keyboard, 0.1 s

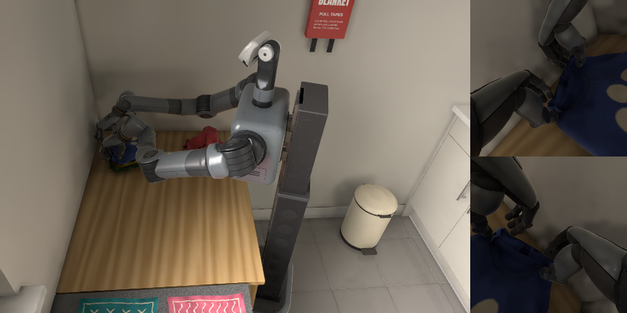R -503 1079 1329, -6 100 -4, -88 -7 -48, 29, tips 17 24 123, 26 69 125, 6 69 124, -15 69 121. L -450 1080 1227, -4 100 -3, 99 4 -12, 29, tips 17 -24 123, 26 -70 124, 6 -70 124, -15 -69 121. Base. Camera 1156, 5 65 76, 100 -8 0

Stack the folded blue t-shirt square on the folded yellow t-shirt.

R> d1 r4 x1 L> r4 x1
